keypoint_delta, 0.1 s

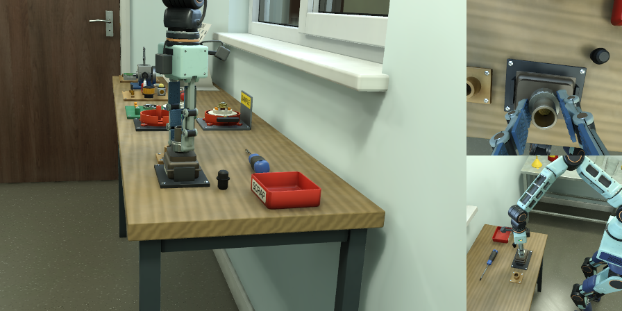R -93 256 1053, 0 100 0, 57 0 -82, 39. Base. Camera 1139, 1 26 96, 100 -4 0

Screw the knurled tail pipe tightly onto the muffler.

R501500500516500495484500504 B500500500
